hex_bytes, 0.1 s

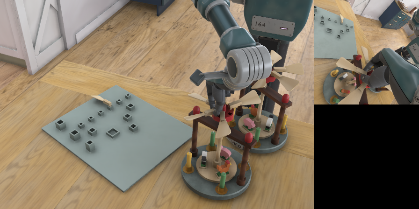R 144 620 773, 1 100 1, -25 -1 97, 0, tips 15 36 124, 16 57 125, 7 45 63, -10 43 56, -22 42 51. Base. Camera 869, 0 62 79, 100 0 0

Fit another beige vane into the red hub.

8007FF7FB800800800FB87FD7F38027FE80D802800800800800800800800800800800800800
